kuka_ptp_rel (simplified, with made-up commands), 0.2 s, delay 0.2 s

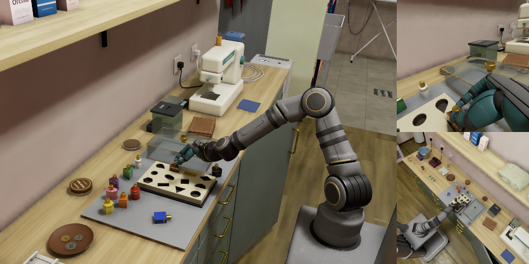R joints 49 37 47 112 45 -30 4, 616 -75 75, 67 36 -66, 47 -88 0, 2, tips 13 28 104, 13 49 106, 5 37 54. Torso joints 521. Base. Camera 159 1012 845, 29 -83 -48, -93 -36 6

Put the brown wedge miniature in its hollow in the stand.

PTP_REL {A1 -0.38, A2 0.07, A3 -0.28, A4 -0.64, A5 0.59, A6 0.31, A7 -0.56}
GRIP(4.3)
SET_thumb({thumb_x 0.1, thumb_y -2.0, thumb_z 0.5})
SET_index({index_x 0.0, index_y 2.0, index_z 0.5})
